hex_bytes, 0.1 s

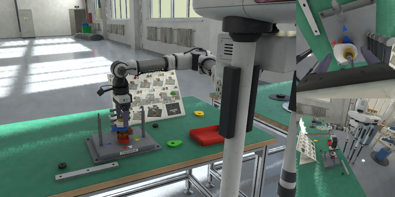R -122 426 1033, 0 100 -1, -38 1 92, 90. Base. Camera 1383, -1 30 95, 100 2 0

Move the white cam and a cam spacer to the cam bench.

7FF800804800800800802800800800
